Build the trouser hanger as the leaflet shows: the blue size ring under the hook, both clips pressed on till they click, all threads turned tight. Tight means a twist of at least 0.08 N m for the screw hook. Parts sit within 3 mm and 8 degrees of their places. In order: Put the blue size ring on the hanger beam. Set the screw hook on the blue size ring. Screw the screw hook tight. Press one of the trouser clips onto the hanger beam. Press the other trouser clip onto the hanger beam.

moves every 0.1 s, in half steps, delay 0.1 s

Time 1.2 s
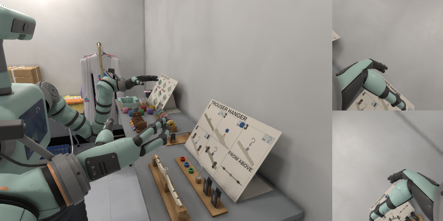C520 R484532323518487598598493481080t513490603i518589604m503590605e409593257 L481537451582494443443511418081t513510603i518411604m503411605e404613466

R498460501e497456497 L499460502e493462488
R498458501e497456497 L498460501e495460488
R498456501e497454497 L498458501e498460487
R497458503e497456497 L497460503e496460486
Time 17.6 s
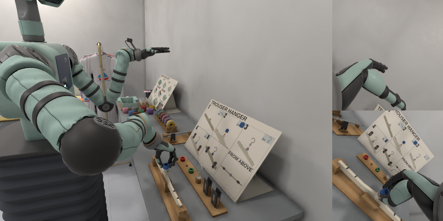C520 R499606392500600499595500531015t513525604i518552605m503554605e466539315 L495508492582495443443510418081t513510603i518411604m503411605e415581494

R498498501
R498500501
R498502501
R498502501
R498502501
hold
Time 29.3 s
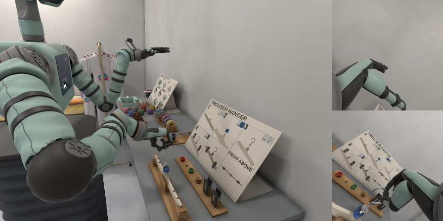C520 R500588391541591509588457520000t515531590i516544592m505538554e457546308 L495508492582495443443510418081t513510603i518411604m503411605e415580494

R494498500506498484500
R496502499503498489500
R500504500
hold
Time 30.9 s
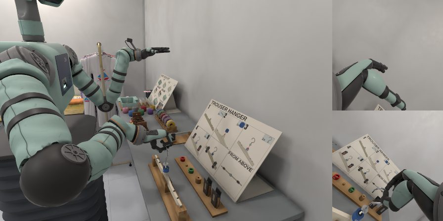C520 R501589391548587513584450522000t515531590i516544592m505538554e455547307 L495508492582495443443510418081t513510603i518411604m503411605e415580494

R499502498
R500502500
R498502501
R496502501
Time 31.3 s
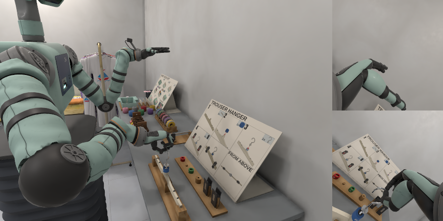C520 R501590391548587513584450522000t515531590i516544592m505538554e455547307 L495508492582495443443510418081t513510603i518411604m503411605e415580494

R494500502
R494500502501500498500
hold
R496500501499500498500t500503499i501496497
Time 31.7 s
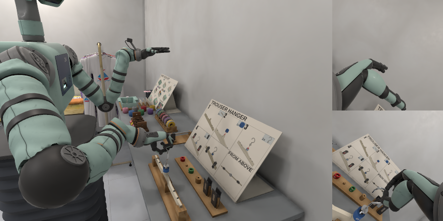C520 R501591391549586513583449522000t515531590i516544592m505538554e454548307 L495508492582495443443510418081t513510603i518411604m503411605e415580494

R496500501499500498500
R496500501
hold
hold
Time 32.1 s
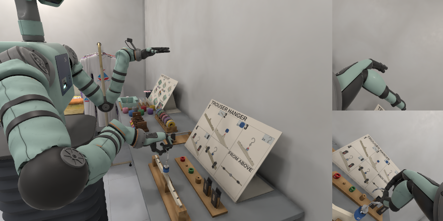C520 R501591391550586513583448522000t515531590i516544591m505538554e454549308 L495508492582495443443510418081t513510603i518411604m503411605e415580494

hold
Rt500502499i500498499
Rt500500499i500499500
Rt500499500i500501500
Rt500498500i500502500
Rt500498500i500503499
R498498499t500497500i500503500
Rt500492500i499510500m500499503
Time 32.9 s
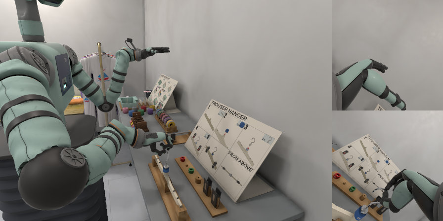C520 R501591391550586513583448522001t514528590i516546591m505538554e454549308 L495508492582495443443510418081t513510603i518411604m503411605e415580494

Rt500494500m500500505
Rt500497500m500500505
Rm500500505
hold
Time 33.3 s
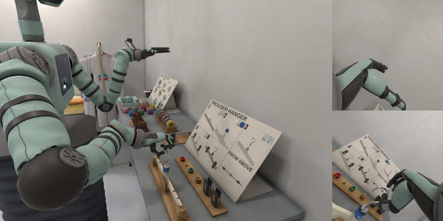C520 R501592391550586513583449522011t514523590i515555592m505537559e454548307 L495508492582495443443510418081t513510603i518411604m503411605e415580494

hold
hold
hold
R498488501
R498470501e510482497
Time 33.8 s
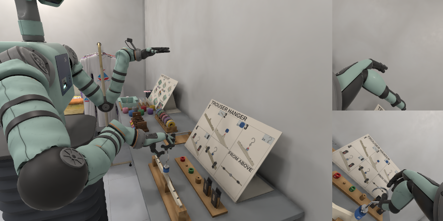C520 R501591391550586513583449522010t514523590i515556592m505537562e454548307 L495508492582495443443510418081t513510603i518411604m503411605e415580494

R496460501
R496458501
R498466501
R498482501
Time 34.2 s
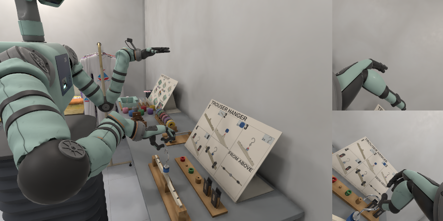C520 R501584391550586513583449522010t514523590i515556592m505537562e455545307 L495508492582495443443510418081t513510603i518411604m503411605e415581494

hold
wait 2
Rt500498504i499504505m500499504
Rt500489511i499514512m499501518
Rt501477514i501526513m498519536
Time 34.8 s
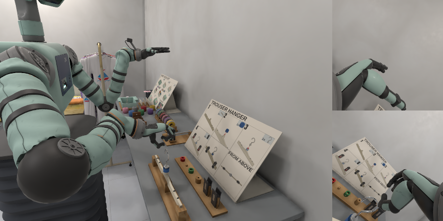C520 R501583391550586513583449522013t514522593i514558595m505536565e456544306 L495508492582495443443510418081t513510603i518411604m503411605e415581494

Rt500473509i503525507m498547537
Rt499477502i504518500m499545524
Rt498487499m500534507
Rm500516500
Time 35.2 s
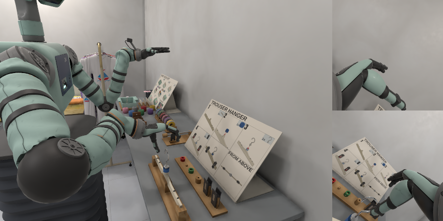C520 R501583391550586513583449522077t514493604i517587605m503579606e456544306 L495508492582495443443510418081t513510603i518411604m503411605e415581494

hold
R498496501499496502500t499503501i500498501m500497500
R501498502490472522500t500509501i500492501m500490500
R501498504481448541500t500514501i500489501m500489500
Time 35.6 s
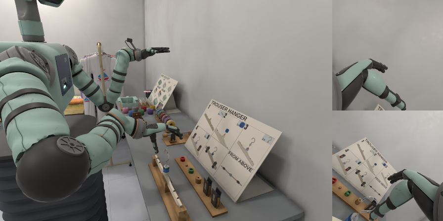C520 R501583391546588514584452526080t513491604i518588605m503586606e456543306 L495508492582495443443510418081t513510603i518411604m503411605e415581494

R501494502479440542500t500513500i500488500m500489500
R499492502480436533500t500510500i500489500m500489500
R499494502481434526500t500511500i500489500m500488500
R499494502479436523500t500513500i500489500m500488500
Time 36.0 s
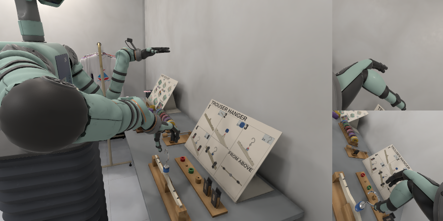C520 R500584391514598512571482568053t513507605i517572606m503572606e459521303 L495508492582495443443510418081t513510603i518411604m503411605e415580494

R499492504476438519500t500512500i500489500m500489500
R500492506473436516500t500503499i500498499m500498499
R500494506470436511500t501511498i500492499m500495499
R496496507469436509500t500502500i500497500m500498500
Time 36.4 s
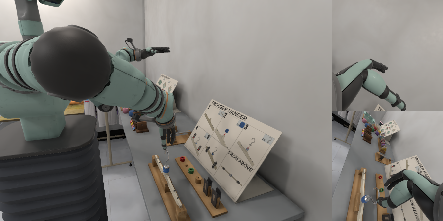C520 R500583391500600496532504595032t513518604i518562605m503562605e466506310 L495508492582495443443510418081t513510603i518411604m503411605e415581494

R492496509468434505500t500505500i500496500m500497500e537492550
R491498507469434501500t501514496i500490497m500493498e536492552
R491498507468436497500t499498500i501500500m500499500
R491498507471438494500t499495501i500503501m500501501
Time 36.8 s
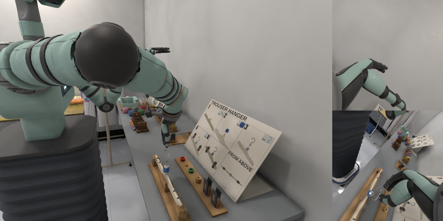C520 R499583392505596474484527595013t514528603i518553604m503556604e474504321 L495508492582495443443510418081t513510603i518411604m503411605e416581494

R492502502482436495500
R493502498493436498500
R493502496498438501500
R493504496500438500500
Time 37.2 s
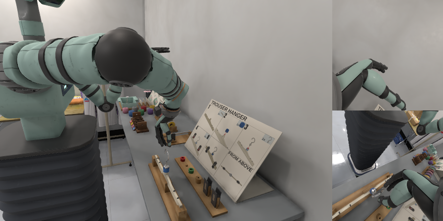C520 R499584392523593470443537573025t512521604i518559605m503558606e478506328 L495508492582495443443510418081t513510603i518411604m503411605e416581494

R493504496500436500500
R494506495499438498500
R497510497499442498500e505510511
R497518497500450500500e508512514 Le500500500
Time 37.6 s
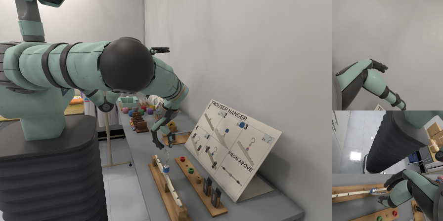C520 R498586392534593485416538539025t512521604i518559605m503558606e479509329 L495507492582495443443510418081t513510603i518411604m503411605e416581494

R498522499498476501500e507520510
R499518502500510500500e502512506
R497516505500558500500e500504500
R500506506499596498500
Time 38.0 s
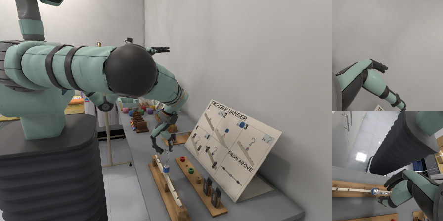C520 R498591392534593486414537534025t512521604i518559605m503558606e480512331 L495508492582495443443510418081t513510603i518411604m503411605e415580494

R502498508499610498500
R504498507502612499500
R506496507502614499500t501500500
R506496505502614499500m500500499e494474495
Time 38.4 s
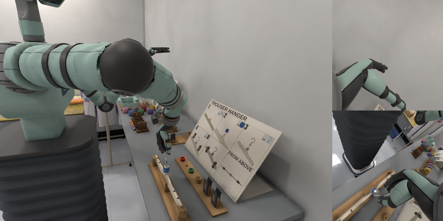C520 R499591393513592464467538586026t512520604i518559605m503559606e479510329 L495508492582495443443510418081t513510603i518411604m503411605e416581494

R507498502502614499500
R508498500502614499500
R508496498500614500500
R505496496500614500500
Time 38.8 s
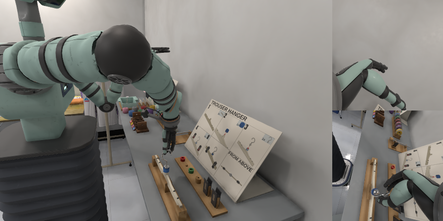C520 R500592393482593467545538581026t512520605i518559605m503559605e478504328 L495508492582495443443510418081t513510603i518411604m503411605e416581494

R505496494501614498500
R505496494501614498500
R502498493500614500500
R500498492500614500500m501500500
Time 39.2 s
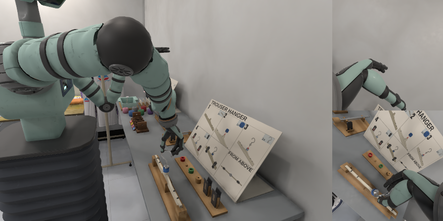C520 R501592392463593493591537518026t513520605i518559605m503559605e479501330 L495508492582495443443510418081t513510603i518411604m503411605e416581494

R498496492500614500500e511484530
R495496491500606500500m500499501e509480533
R496496495499566498500
hold
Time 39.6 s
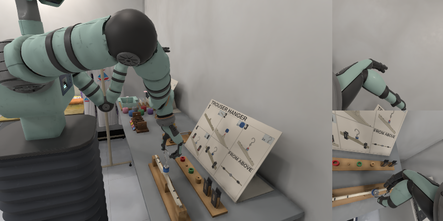C520 R501591391469593522577538448027t513520605i518559605m504559606e480497336 L495508492582495443443510418081t513510603i518411604m503411605e416580494

R498498501498504501500t501501500
hold
Rm500499499
hold
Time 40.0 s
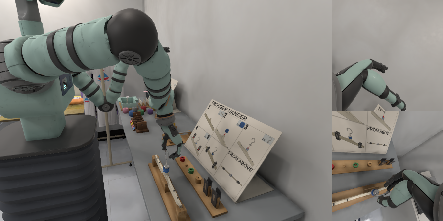C520 R501591391470593522574537444026t513519605i518559605m504559606e481497337 L495508492582495443443510418081t513510603i518411604m503411605e416581494

R496496501500492500500
R497488503500450500500
R496480507501406502500t500501500
R496476509501388502500m500501500
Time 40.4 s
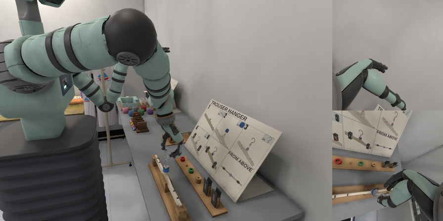C520 R501590392465593513586538466025t513520605i518559605m504558605e480497336 L495508492582495443443510418081t513510603i518411604m503411605e416581494

R495476510502386499500
R492482509502384499500
R492488509500384500500t500499500
R491492507500384500500
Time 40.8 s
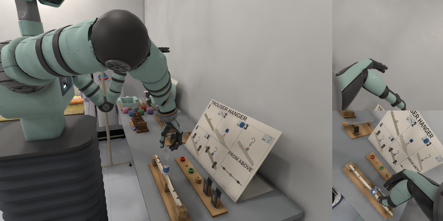C520 R500586393467593482581538545025t513521605i518559605m504559605e478499329 L495508492582495443443510418081t513510603i518411604m503411605e416581494

R489496505500384500500
R488498503500384500500
R488496501501384502500
R487496498501384502500
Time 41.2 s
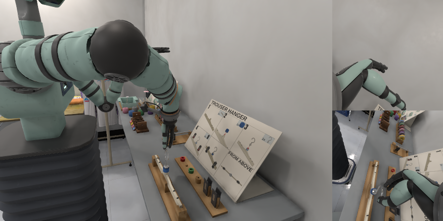C520 R499586393493593463517538591026t513520605i518559605m504559605e477503327 L495508492582495443443510418081t513510603i518411604m503411605e416581494

R488498495500384500500e506518507
R490498495500384500500e508516512
R492500494500384500500e510520514 Le500500500
R491508492500384500500e511526518
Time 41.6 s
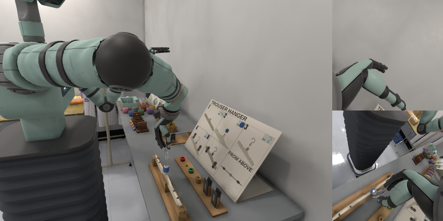C520 R498586392524593472440537571026t513520605i518559605m504559605e479507328 L495508492582495443443510418081t513510603i518411604m503411605e416581494

R495514491499392498500e509522518
R496522495499440498500
R498522501500498500500
R500510506500554500500
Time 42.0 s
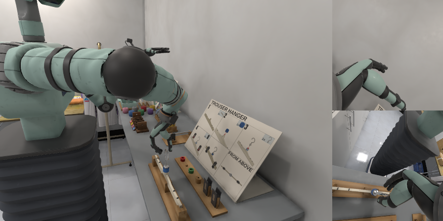C520 R498590391536593490411537527026t513520605i518559605m504559605e480512330 L495508492582495443443510418081t513510603i518411604m503411605e415581494

R500504508500596500500
R502500508500612500500
R504498507500614500500
R506496507500614500500t500501500m500499500e496474495
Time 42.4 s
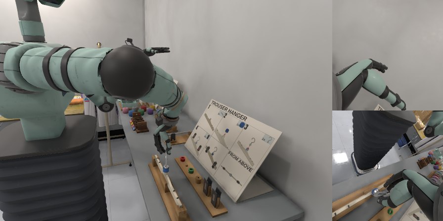C520 R498592392520593469449537578027t513519605i518559605m504559605e479512329 L495508492582495443443510418081t513510603i518411604m503411605e416581494

R506498505500614500500
R507496502501614498500
R508498500501614498500
R508498498502614499500t500502500
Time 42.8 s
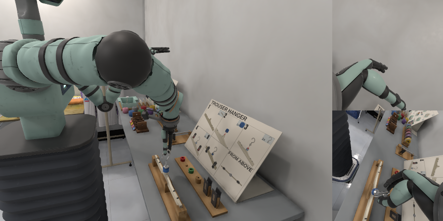C520 R499592393489593464527538589027t513519605i518559605m504559605e479506328 L495508492582495443443510418081t513510603i518411604m503411605e415580494

R505498496500614500500
R505496494500614500500
R505496494502614499500
R502498493500614500500t501501499
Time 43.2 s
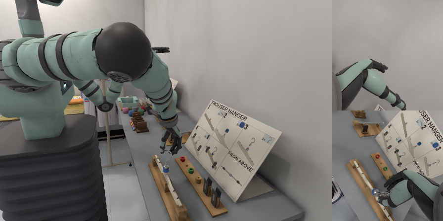C520 R500592393465593485585538537026t512520605i518559605m504559605e479503329 L495508492582495443443510418081t513510603i518411604m503411605e415580494

R500498492500614500500m499499500e508484527
R497496490499614498500e509480531
R495496491500606500500e509486531
R496494495500566500500m500499500
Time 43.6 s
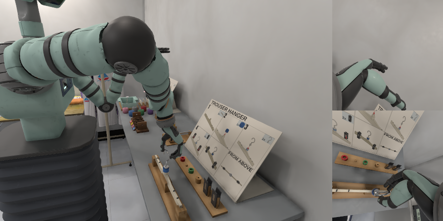C520 R501592392466593517584538461026t513520604i518559605m503559605e480500333 L495508492582495443443510418081t513510603i518411604m503411605e416581494

R498498499498524501500
hold
Rt501500501
R498496501500490500500
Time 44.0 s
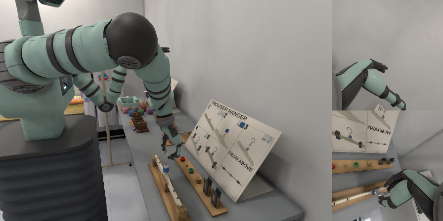C520 R501592391470593523574538444025t513520604i518559605m503559605e481499336 L495508492582495443443510418081t513510603i518411604m503411605e415581494

R499488504500450500500m501499500
R498478509498408501500m501500500
R496474509499388498500t499500500
R495474510500384500500m500501500
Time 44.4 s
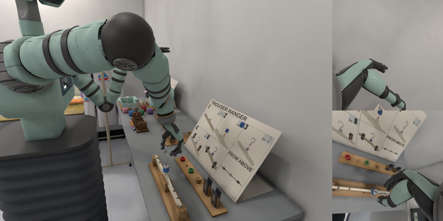C520 R501589392463593506591538485025t513520605i518559605m504558605e480499333 L495508492582495443443510418081t513510603i518411604m503411605e415581494

R494482508500384500500
R492488509501384502500
R490494507501384502500
R489496505500384500500
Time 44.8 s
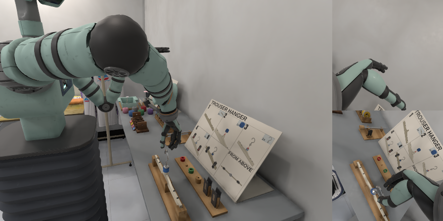C520 R500586393472592474569538561026t513520605i518559605m504559605e477501327 L495508492582495443443510418081t513510603i518411604m503411605e415581494

R488498501500384500500
R487498499501384502500
R487496499501384502500
R489496497500384500500
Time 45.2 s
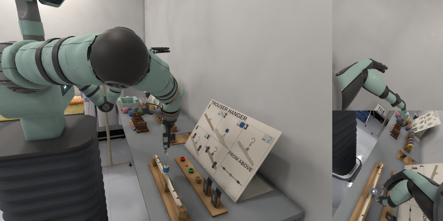C520 R499586393501593462497538592026t512520605i518559605m504559605e477505326 L495508492582495443443510418081t513510603i518411604m503411605e416581494

R490498495500384500500e508514512
R491502492500384500500
R491508492498382501500
R495514491498392501500
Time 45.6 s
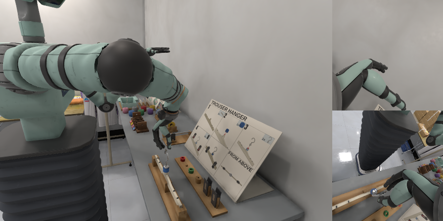C520 R498587392530593478426537556026t512520605i518559605m504559605e479510328 L495508492582495443443510418081t513510603i518411604m503411605e416581494

R497520497500442500500
R498520501499500498500
R499514504499554498500
R500504508499594498500
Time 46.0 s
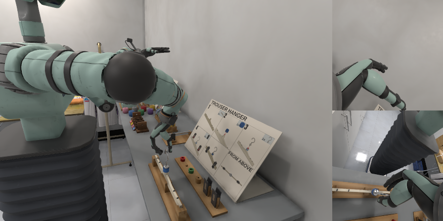C520 R498591392535593486414538534026t512520605i518559605m504559605e480514330 L495508492582495443443510418081t513510603i518411604m503411605e416581494

R502500508500612500500e495482491
R504498507500614500500
R506496505501614498500
R506498505501614498500t501500500
